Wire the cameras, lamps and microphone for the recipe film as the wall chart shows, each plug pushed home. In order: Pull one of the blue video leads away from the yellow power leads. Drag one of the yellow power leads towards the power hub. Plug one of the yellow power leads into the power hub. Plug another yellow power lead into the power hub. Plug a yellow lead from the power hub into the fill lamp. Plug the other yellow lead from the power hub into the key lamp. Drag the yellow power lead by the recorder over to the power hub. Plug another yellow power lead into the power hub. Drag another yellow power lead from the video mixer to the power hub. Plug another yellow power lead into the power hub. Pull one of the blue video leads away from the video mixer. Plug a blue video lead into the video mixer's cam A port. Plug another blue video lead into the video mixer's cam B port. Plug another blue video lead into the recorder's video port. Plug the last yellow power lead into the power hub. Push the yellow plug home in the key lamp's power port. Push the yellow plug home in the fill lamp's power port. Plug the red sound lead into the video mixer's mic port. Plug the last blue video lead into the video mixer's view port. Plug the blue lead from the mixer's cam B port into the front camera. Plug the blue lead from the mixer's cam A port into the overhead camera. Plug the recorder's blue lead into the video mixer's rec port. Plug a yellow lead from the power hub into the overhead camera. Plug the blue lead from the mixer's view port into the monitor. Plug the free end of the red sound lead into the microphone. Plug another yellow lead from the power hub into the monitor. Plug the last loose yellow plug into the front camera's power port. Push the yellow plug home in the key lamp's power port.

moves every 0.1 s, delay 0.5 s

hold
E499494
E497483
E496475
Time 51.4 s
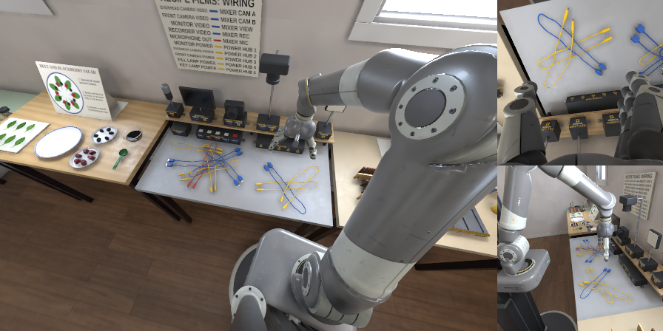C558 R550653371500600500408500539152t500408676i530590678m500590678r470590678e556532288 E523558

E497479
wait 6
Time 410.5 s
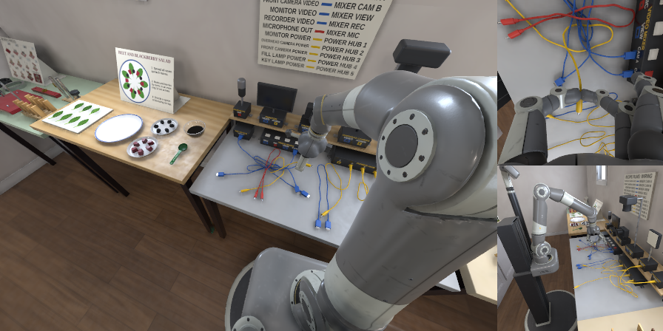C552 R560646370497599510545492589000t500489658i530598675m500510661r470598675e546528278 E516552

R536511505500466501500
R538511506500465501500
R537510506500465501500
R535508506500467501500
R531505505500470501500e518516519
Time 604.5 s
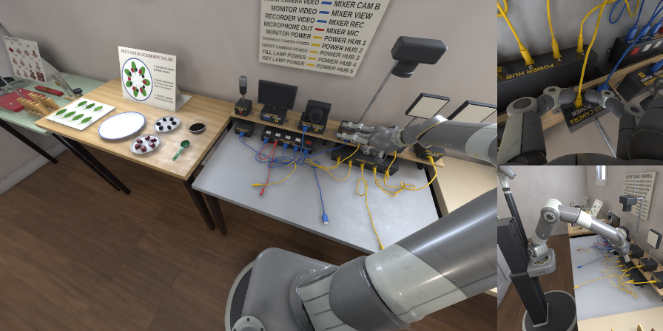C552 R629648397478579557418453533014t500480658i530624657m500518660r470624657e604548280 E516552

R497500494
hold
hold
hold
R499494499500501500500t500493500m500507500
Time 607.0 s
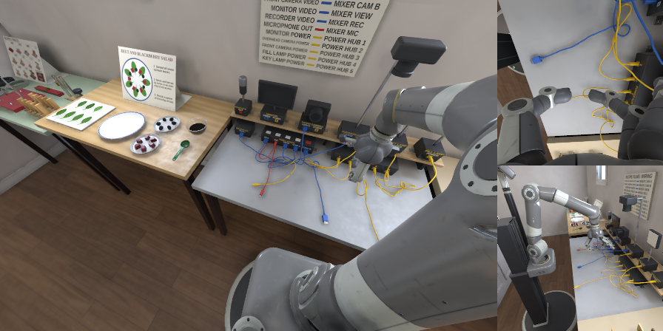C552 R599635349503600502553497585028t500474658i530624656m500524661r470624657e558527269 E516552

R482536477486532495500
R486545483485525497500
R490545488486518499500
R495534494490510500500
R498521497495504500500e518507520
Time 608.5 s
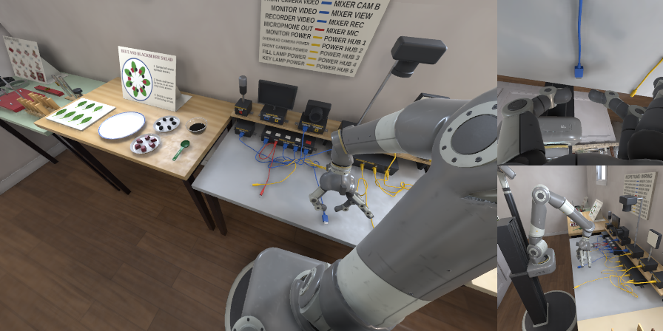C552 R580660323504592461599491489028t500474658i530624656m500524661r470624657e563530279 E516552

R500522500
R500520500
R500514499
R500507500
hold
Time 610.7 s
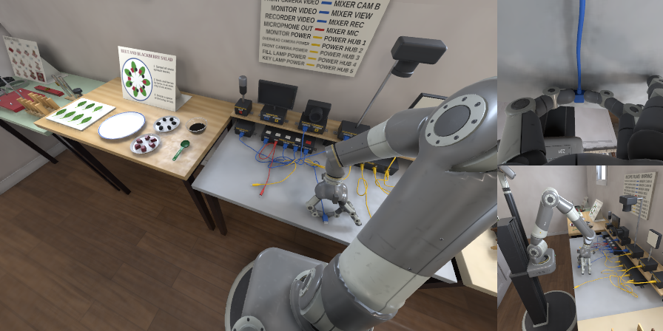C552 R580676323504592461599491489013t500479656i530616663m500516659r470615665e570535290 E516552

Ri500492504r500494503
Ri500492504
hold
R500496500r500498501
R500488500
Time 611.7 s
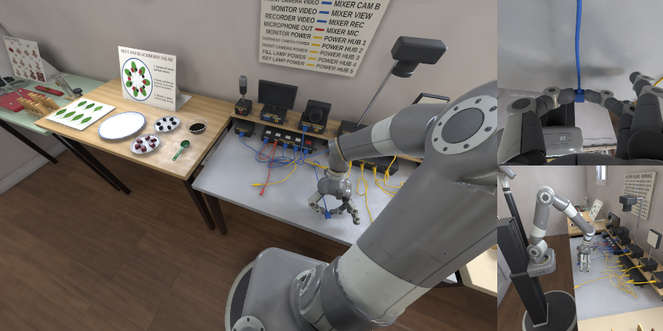C552 R580668323504592460599491488013t500480657i530595676m500516660r470597675e566532284 E516552

R491470516509487502500t500516491m500474484
R486484525511481503500t500518489m500472481
R481493533511475505500t500520487m500469478
R477499542511469506500
R473500549511463507500t500522487m500467478
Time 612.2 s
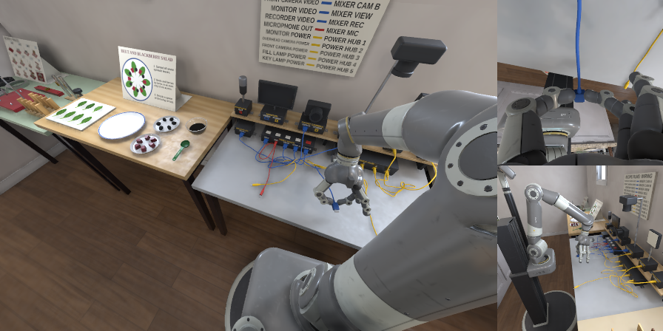C552 R580645325505593465599492491013t500480657i530595676m500516660r470596676e555527269 E516552

R471500552509461508500t500521487
R471500554507460507500
R472500554504460505500
R472500552502461503500e521511540
R472501550502463501500e520514541
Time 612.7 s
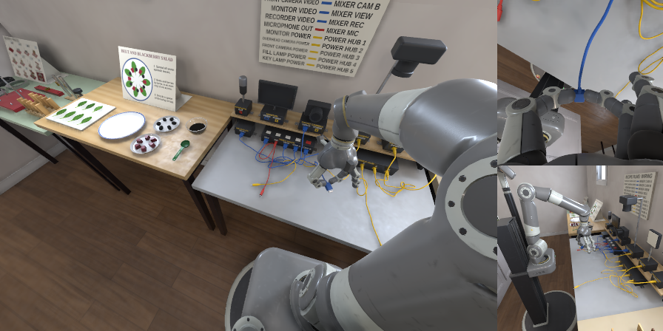C552 R571637341507599487595497531013t500480657i530595676m500516660r470596676e549525262 E516552

R475501548501466500500
R475500545501467499500
R476500543501468498500
R477500541502470497500
R478501540503471497500
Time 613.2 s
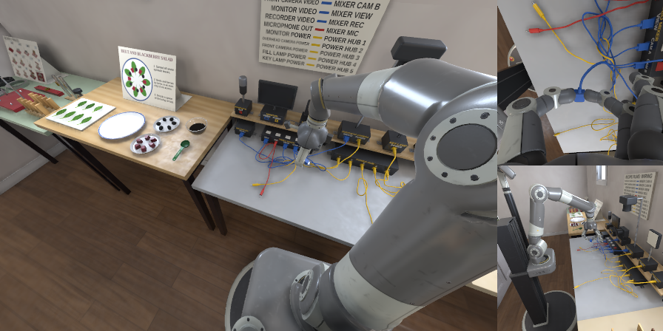C552 R555636370501600499547501588013t500480657i530595676m500516660r470596676e557529280 E516552

R478500539503471495500
R478500538504472494500
R478500537505473494500
R480500535506474494500
R482500532507476494500
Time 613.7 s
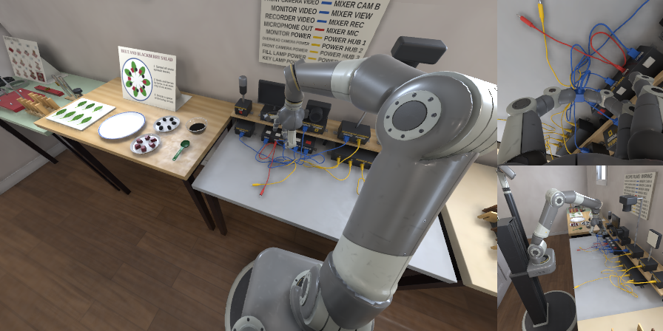C552 R541636395504600501485500599013t500480657i530595676m500516660r470596676e562540302 E516552

R483500530507478495500
R485500526507480495500
R488501522507482496500
R490505518507486497500
R493512514507490497500
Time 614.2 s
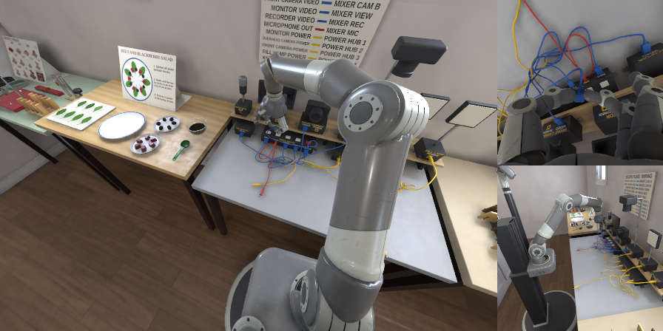C552 R530636416511599511436498577013t500480657i530595676m500516660r470596676e557550317 E516552

R495516510506492498500
R496517506505494499500e505502502
R499515503504497499500e505502502
R500512501502498499500t500520487i500499501m500469478r500499500
R499507500501499500500t500517490i500496502m500473483r500497501
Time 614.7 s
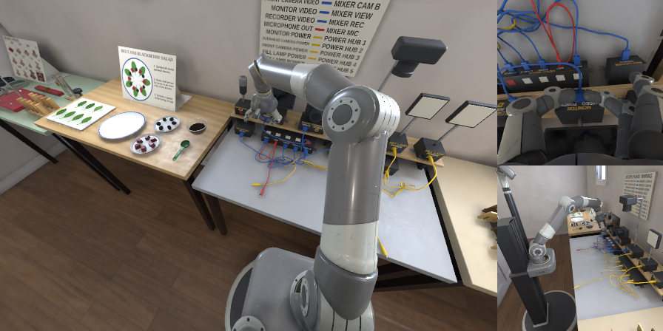C552 R522637430513595527413498549013t500480657i530595676m500516660r470596676e553554323 E516552

Rt500514492i500492503m500478487r500495502
Rt500510495i500495502m500483491r500495502
R500500500i500499500r500497501
Ri500503499r500500499
Ri500504498r500503499
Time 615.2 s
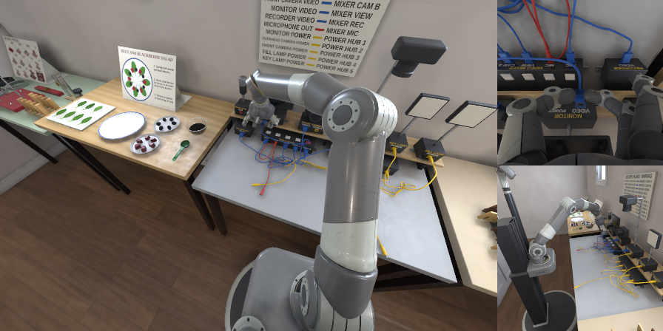C552 R520645433513593535408498540013t500480657i530595676m500516660r470595676e554556324 E516552

hold
hold
hold
R501500502
R502500505
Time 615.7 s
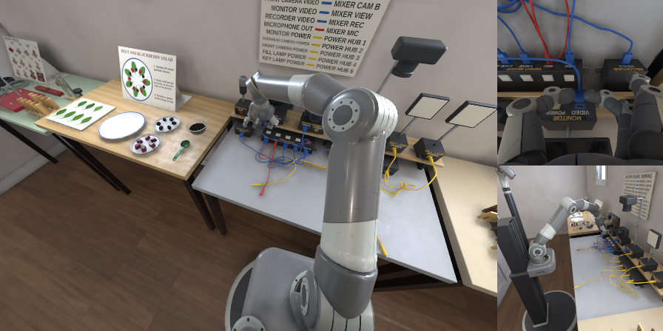C552 R520646434512593536408497540013t500480658i530591678m500516661r470590678e555556324 E516552

R503501508500499500500t500511494i500501500m500484491r500501499
R504501510
R504500511
R503500510
R503501508
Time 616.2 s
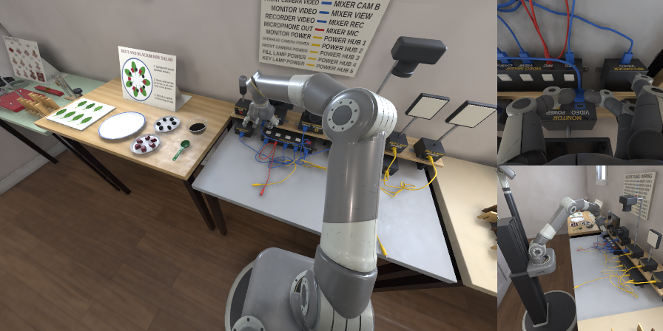C552 R520646434512593536408497540013t500480658i530593677m500516661r470594677e555556324 E516552

R503501505501500500500
R502502504
R501502503
R501501503
R502500503
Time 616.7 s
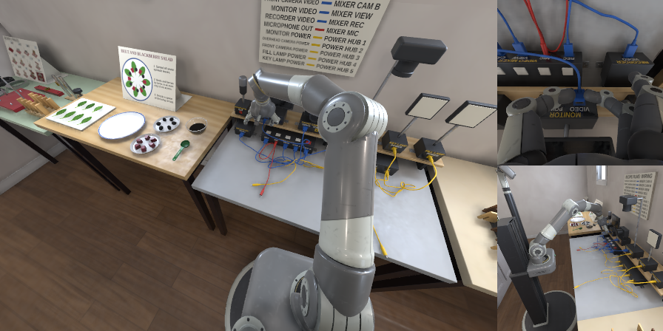C552 R522647440512593536408497539013t500480658i530594677m500516661r470594676e554560328 E516552

R502500503t500513493i500501500m500480489
R502500504t500515491m500477486
R503500505t500517490m500474484
R504500505t500519488m500471481
R504500505t500521487m500469478
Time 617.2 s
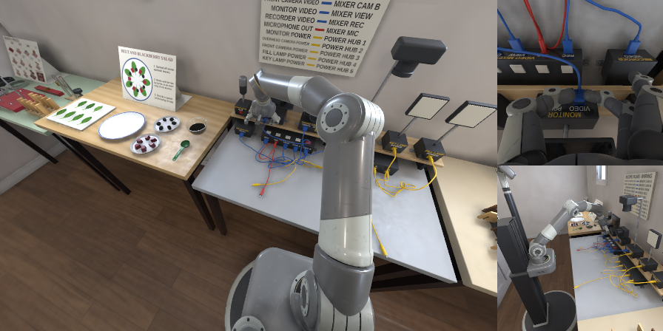C552 R522647442512592536408497539013t500480658i530594677m500516661r470594676e554561329 E516552

R504500506t500521486m500467477
R505500506
R506500507
R506500507
R506501507
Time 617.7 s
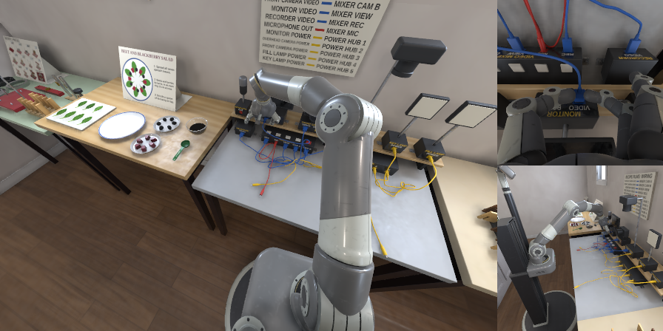C552 R523647443512592536408497539013t500480657i530595676m500516660r470594676e554562330 E516552

R506501506
R506501507
R507500508
R507500509
hold
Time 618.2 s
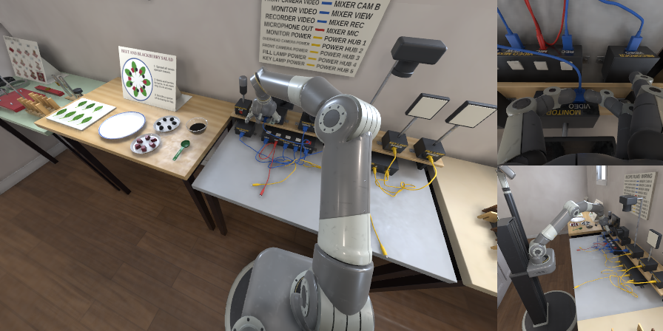C552 R523647444512592536408497539013t500480657i530595677m500516660r470594676e554563330 E516552

hold
R506500507
R505500506
R503500503
R501500500
R501501498t500521487m500467475
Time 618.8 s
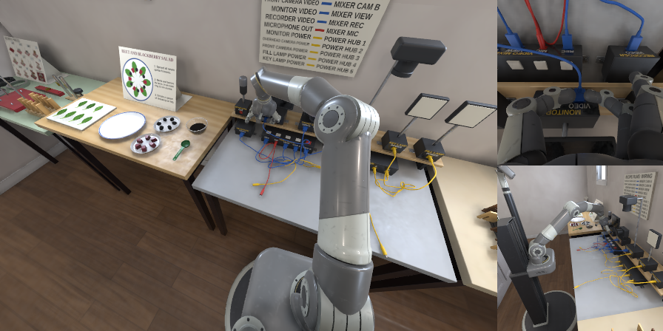C552 R524647444512593536408497539013t500480657i530595677m500516660r470594676e554564331 E516552

R500501498
R500500498
R499500498
hold
hold
R500501500
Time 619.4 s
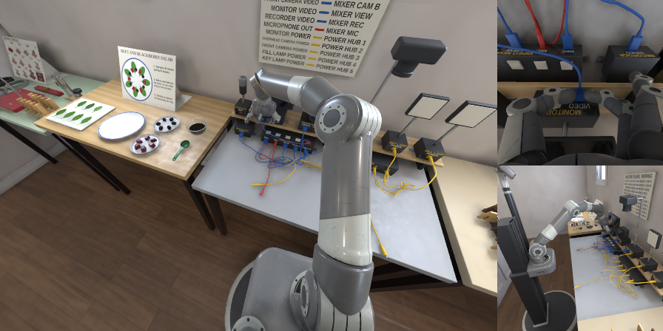C552 R523647443512592537408497538012t500481657i530595677m500516660r470594676e554562330 E516552

R502501503
R503500505
R503500505
R502501503
R501501501t500516491m500473483
R500501500t500506497m500490495
Rt500499500m500500501
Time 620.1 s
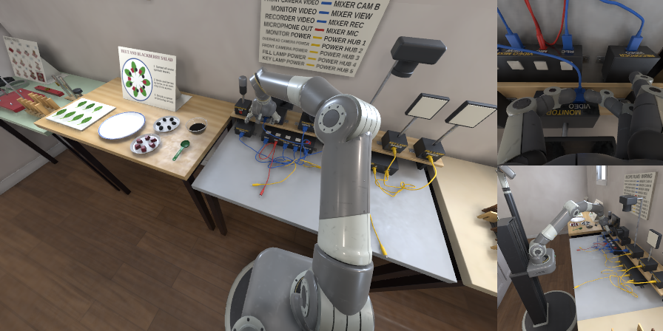C552 R523647444512592536408497539012t500481657i530595677m500516660r470594676e554563330 E516552

Rt500498500m500502500
R501501501t500496500m500503500
Rt500496500m500504500
Rt500492500i500514492m500508499r500514493
Rt500495500i500517491r500520489
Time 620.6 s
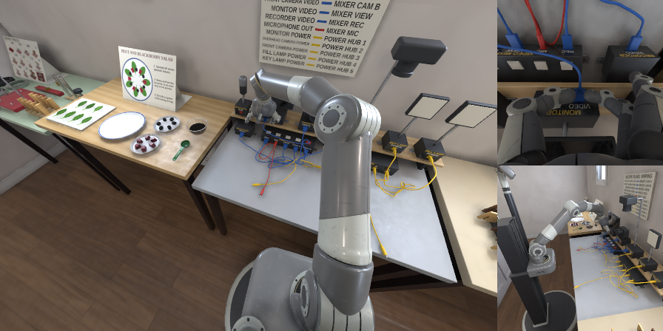C552 R523647444512592537408497539012t500480657i530595677m500516661r470594676e554563330 E516552

Rt500497500i500517490m500504499r500522486
Ri500515489r500509494
R498498499i500512490m500499500r500510493
R496496496i500513489r500516488
R494494491r500519486
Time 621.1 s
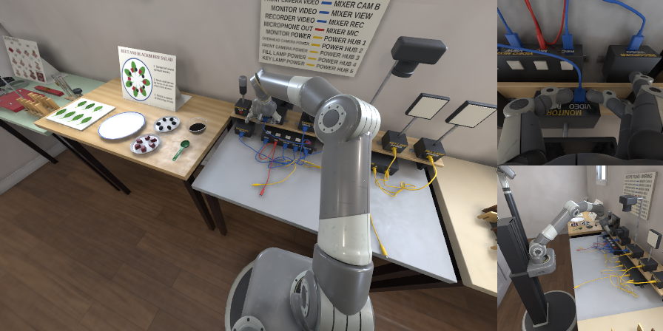C552 R523648444512592536408497539022t500476658i530597676m500521661r470597675e554563330 E516552

R489492481500499500500i500507494r500520484
R485490474i500503497r500521483
R481492470t500501500i500504496r500521482e502481482
R488497471i500502498r500507493
R494500479r500499501
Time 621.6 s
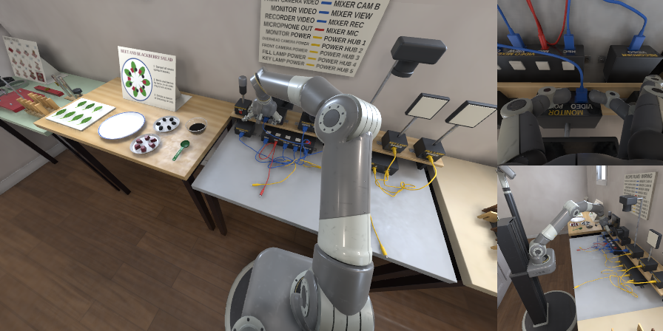C552 R524647443513592536408497540029t500473657i530618663m500525660r470608669e554562329 E516552

R496500488r500495504
R498500494r500496504
R500500498
hold
hold
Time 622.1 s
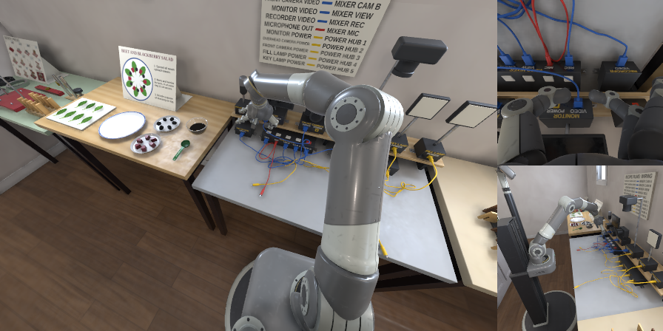C552 R518644430513592537408497539028t500473657i530624657m500525660r470630652e554553321 E516552

R500499500500501500500t500504500m500496500
R500497498500502500500t500505500m500495500
R500496495500506500500m500495500
R500495491499511501500t500503500m500495500
R499493486496518503500t500503500m500496500
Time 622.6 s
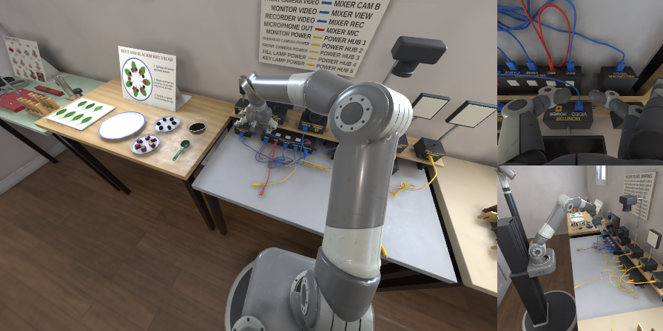C552 R516644426512592536408497539028t500473658i530625657m500525660r470625656e554551319 E516552

R500492480493525505500
R500493474491532507500t500499500m500499500
R500494470490538510500t500502498i500498502m500494497r500497502
R501496466491542512500t500502500i500499500m500499500r500499500
R502497463492545513500t500503499i500498502m500495498r500498502e510491490
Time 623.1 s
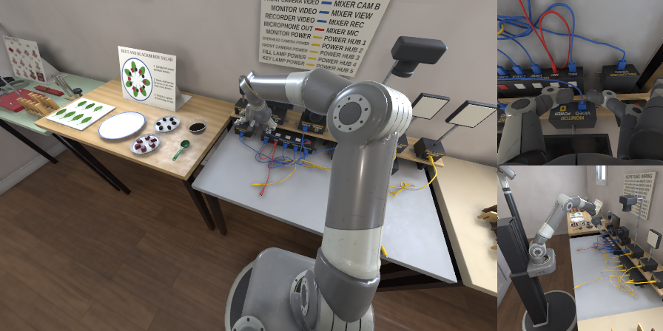C552 R516642424515593535412496548019t500478658i530625657m500520660r470625657e553550318 E516552

R501499462494546512500t500502501i500501499m500502502r500502499
R502501462497546510500m500502501
R501502461499546506500
R500503460499546503500i500502498
R500505460499546500500
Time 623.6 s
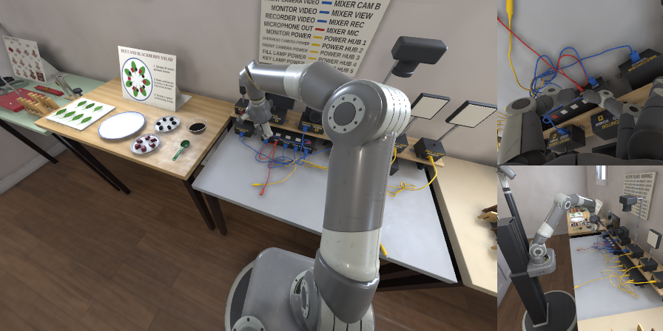C552 R517639406512599508468496595011t500480657i530623658m500514659r470623658e552546314 E516552

R500507461498546498500
R500507462495546496500
R500507464492545494500
R500506466488543493500
R500506468485540494500e500505511
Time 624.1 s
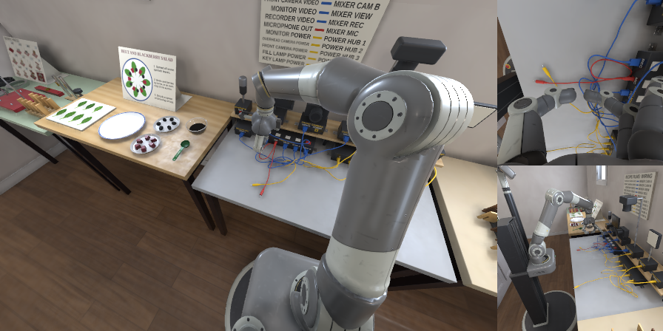C552 R517640387501600500547499588011t500481658i530622659m500516660r470624658e552538301 E516552

R501510474483534496500
R502517479482528498500
R500526485483520499500
R500532491486513500500
R501529496491507501500
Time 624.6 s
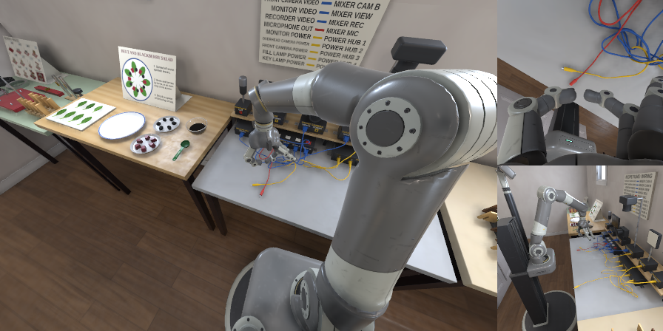C552 R517644364505598483599497513011t500481658i530623659m500516660r470624658e547534293 E516552

R501521498495503501500
R500510498
hold
hold
R500502500500499500500
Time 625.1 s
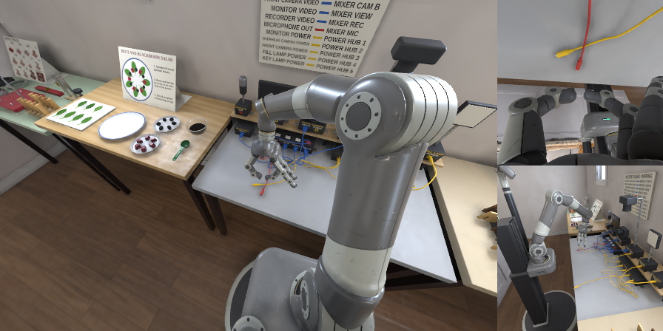C552 R517655354496590457596491473011t500481658i530623659m500516660r470624658e549540305 E516552

R501505500500498500500
R501512500500497500500
R501518500500497500500
R501522501500497500500
R501522500500497500500
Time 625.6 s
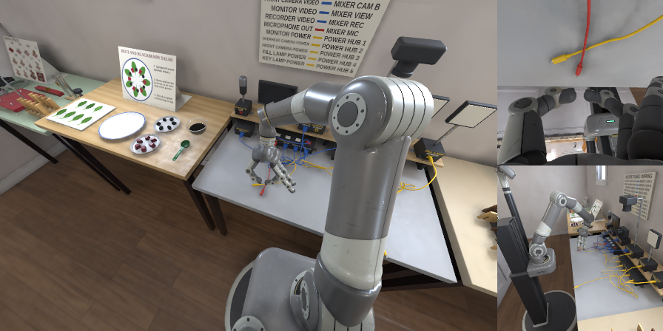C552 R517660354494588453595491471011t500481658i530623659m500516660r470624658e549543310 E516552

R501521500
R500520500501499500500
R500514500
R500507500
hold
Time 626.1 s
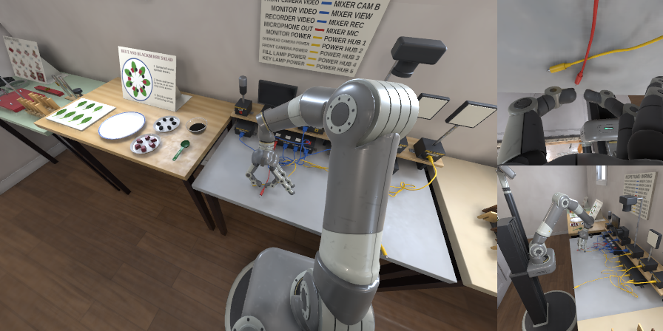C552 R517668354497588452597491476011t500481658i530623659m500516660r470624658e549547314 E516552

hold
Rt500499501
hold
Rt500504501i500502498m500495500
hold
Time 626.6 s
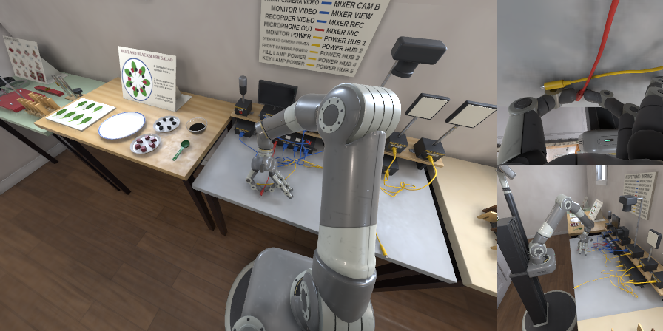C552 R517677354498588452597491478011t500482657i530623659m500516660r470624658e548550319 E516552

Rm500495500
Rt500502499i500502498m500495497
Rt500505497i500499500m500490494r500498502
Ri500498501r500496503
R500499500t500507496i500498502m500489494r500495504
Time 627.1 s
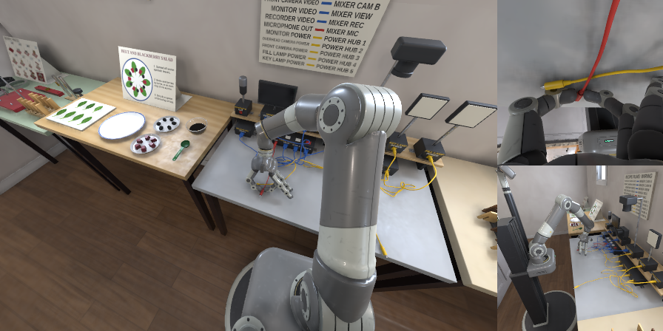C552 R517677354497588453597491478008t500483657i530622659m500515660r470624658e548550319 E516552

R500495500i500498501m500488494
R500490499t500508496i500499501r500494504
R500484499t500508495i500499500m500487493r500494505
R500483500t500509495i500499500m500486492r500492506
R500487501t500510494i500497502m500485491r500492505
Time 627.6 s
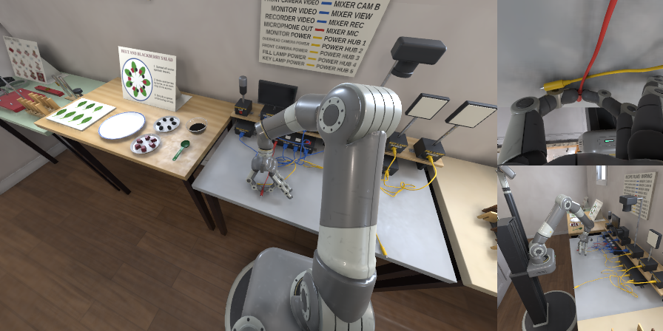C552 R517677354498588453597491478005t500485658i530619662m500513660r470621660e548550319 E516552

R500492500i500492505m500484491r500493505
Rt500511494i500492505r500492505
Ri500492505r500492505
R500500500i500492505r500494503
Ri500492505r500496502
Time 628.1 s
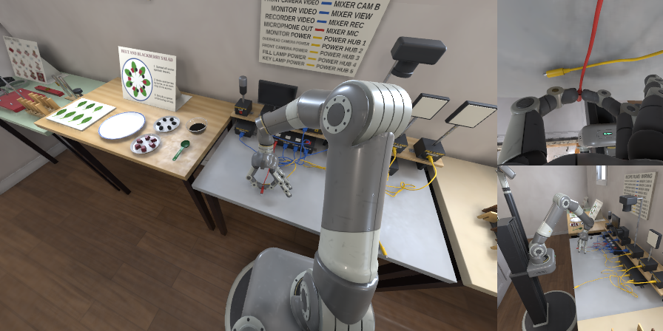C552 R517669354498588453597491478004t500485658i530615665m500512660r470611668e548547315 E516552

R500496500i500492505r500496502
R500488500i500494503r500496502
R500474500e504491488
R501459500
R501450501502499500500t500511492i500498500m500482489r500497501
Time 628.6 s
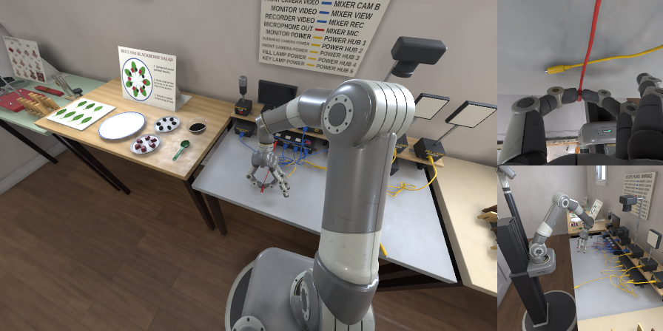C552 R517668354498588453597491478004t500485658i530604672m500512660r470602673e548546314 E516552

R498447504504496500500t500514491i500498501m500479487
R496456508508491499500t500515490m500477485
R493473514512485500500t500516489i500501500m500475484
R490486522515478501500i500502499r500502499
R488495529516472503500t500517489m500474483
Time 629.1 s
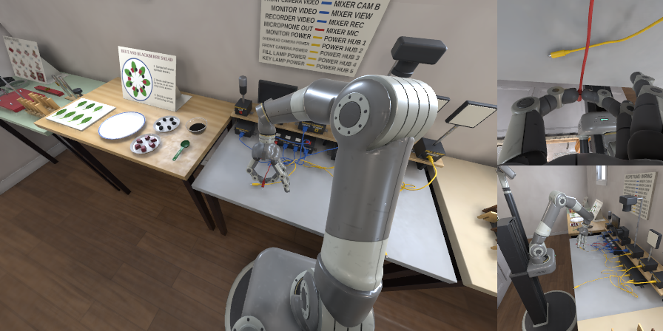C552 R518654354498589454597491478004t500485658i530597676m500512660r470598675e549542309 E516552

R486499536515466505500t500517488m500474482
R485500542514461507500t500518487i500502499m500473481r500502499
R484500546511459508500i500502499r500503499
R484500547508458507500t500519487m500472480
R485500546504458505500t500519486m500471479e507519532
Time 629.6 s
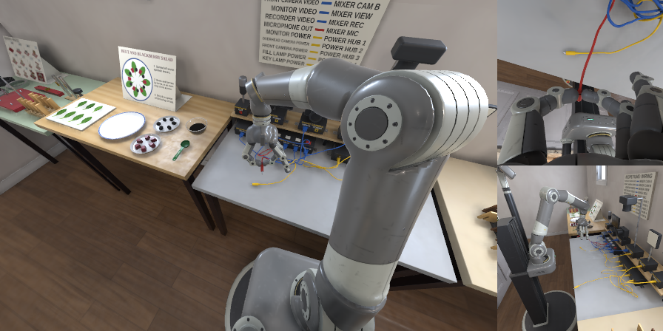C552 R514638363507597475600495505004t500485659i530596676m500512661r470596676e546535296 E516552

R485500545502460503500
R485500543501462502500
R485501540501464500500t500520485i500499500m500470477r500499500
R486501538502466499500
R487500537503467498500t500521484i500498501m500469476r500498501
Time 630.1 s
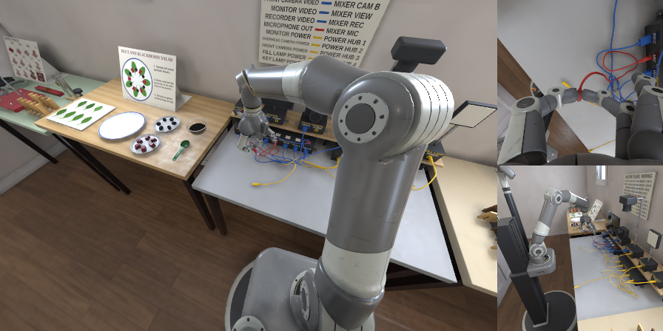C552 R505637387503600498569499573004t500485659i530599675m500512661r470600674e546538302 E516552

R487500535504468496500
R487500534505469495500t500522484i500498501m500467475r500497501
R487500533506470495500
R489500532508471495500
R489500530510472496500
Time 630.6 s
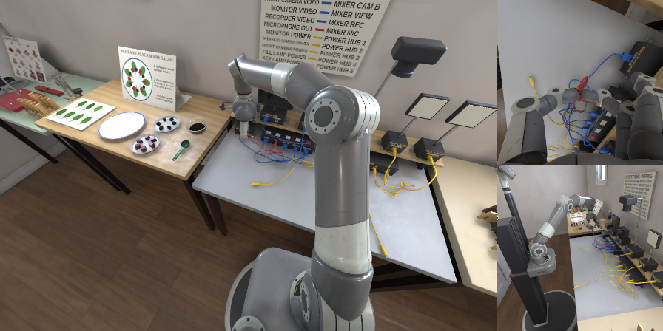C552 R497637410503600501504499600004t500485659i530598675m500512661r470599675e544553322 E516552

R490500527510475497500
R491500525510478498500
R492499523510480499500
R494500519510482500500e515498500
R495502516511483501500
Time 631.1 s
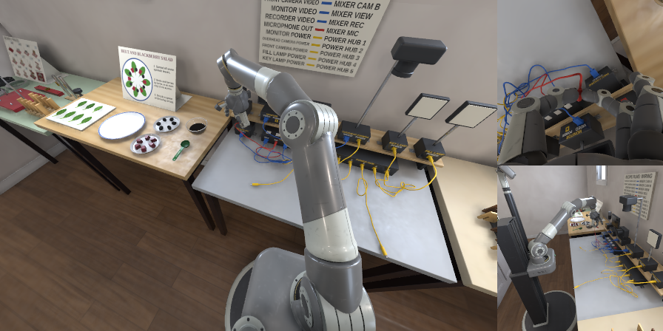C552 R491637429507599515447491585004t500485659i530596676m500512661r470595676e535566332 E516552

R496508515511485501500
R496516512510488502500
R497521507508492502500
R499520503505496502500
R499514501503498502500
